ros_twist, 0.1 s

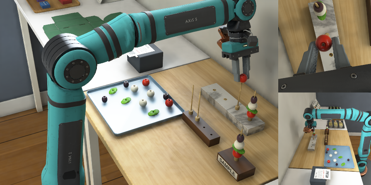R 680 -51 159, 0 -30 -96, -100 -1 0, 27. Camera -93 -864 834, 37 74 -57, 90 -44 0

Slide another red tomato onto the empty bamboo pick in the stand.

twist: {linear: {x: -0.001, y: -0.003, z: -0.150}, angular: {x: 0.00, y: 0.00, z: 0.00}}
gripper: {position: 0.025}
